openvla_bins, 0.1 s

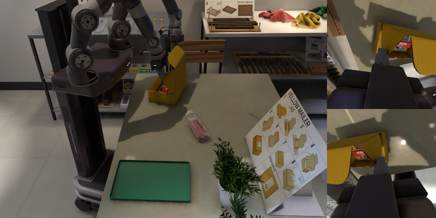R -7 -169 1469, 18 68 71, -29 73 -62, 0. L 74 -317 1681, 4 94 34, -29 33 -90, 0. Base. Camera 1628, -3 -82 -57

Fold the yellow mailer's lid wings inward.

135 133 117 128 128 128 0 141 123 132 128 127 128 0 128 128 128
